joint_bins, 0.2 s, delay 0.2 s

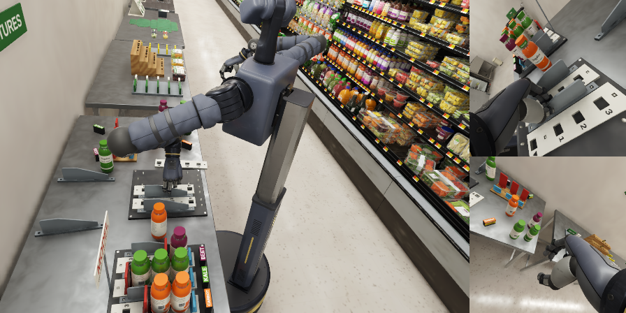R joints 54 114 -66 125 106 -38 -18, 363 -431 316, 1 -1 -100, 91 42 0, 38, tips 15 20 124, 24 74 126, 6 73 125, -10 40 66, -22 39 60. L joints 60 42 -111 119 68 -99 -147, 257 243 61, 0 0 -100, 58 -81 0, 0, tips 16 -42 124, 25 -54 125, 7 -53 125, -10 -43 56, -22 -41 51. Torso joints 876. Base. Camera -276 974 921, 28 -76 -59, -88 -45 16

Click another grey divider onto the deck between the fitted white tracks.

129 129 126 128 130 129 125 102 128 128 128 128 128 128 128 128 128 128 128 128 128 128 128 129 128 128 131 129 126 131 5 128 129 128 128 124 128 127 125 128 128 128 128 128 128 128 128 128 128 128
